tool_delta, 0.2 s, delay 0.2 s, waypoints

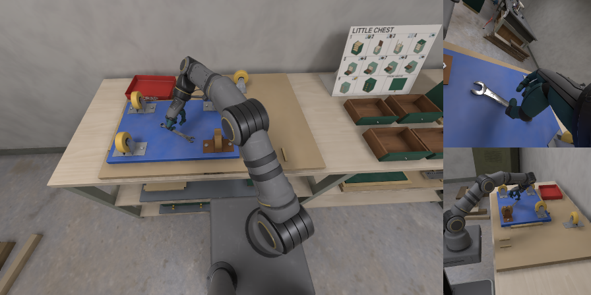R -172 500 411, -7 99 -9, -65 -11 -75, 10, tips 15 23 91, 14 55 91, 6 36 62. Base. Camera 592, 0 84 54, 100 0 0

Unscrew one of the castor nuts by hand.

R502477451502491578501t500500500i500500501m500500500 B501501500
